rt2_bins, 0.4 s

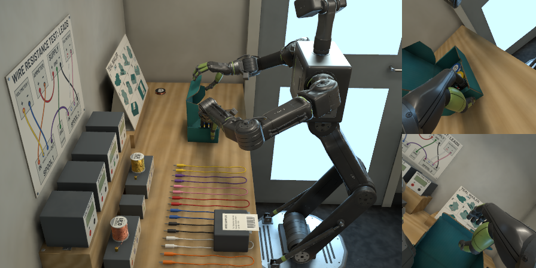R 490 -98 244, 68 6 -73, 72 8 69, 56, tips 15 11 124, 21 82 125, 4 82 126, -13 83 121, -27 85 109. L 437 -2 36, 0 0 -100, 6 100 0, 4, tips 15 -35 124, 18 -53 125, 5 -54 124, -12 -54 121, -28 -54 110. Base. Camera 449 1630 1051, 2 -85 -53, -100 -3 0

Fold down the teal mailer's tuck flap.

0 123 130 142 126 153 128 107 128 128 128 128 128 128 128 128 128 128 128 128 128 128 128 128 128 133 128 128 128 233 125 154 138 126 113 134 128 120 131 127 123 129 127 124 129 128 128 128
